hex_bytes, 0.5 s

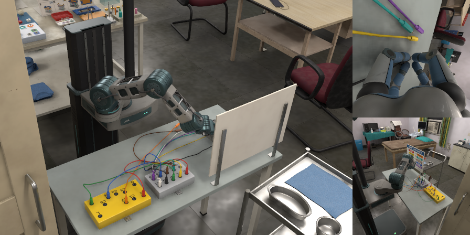R 294 1266 1579, 50 64 58, 83 -54 -11, 14, tips 0 -18 156, 15 0 156, 0 15 156, -18 0 156. Base. Camera 1289, 3 60 80, 100 -5 0

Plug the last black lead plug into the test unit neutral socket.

8468487AB800800800EA6800800800800800800800800800800800800800800800
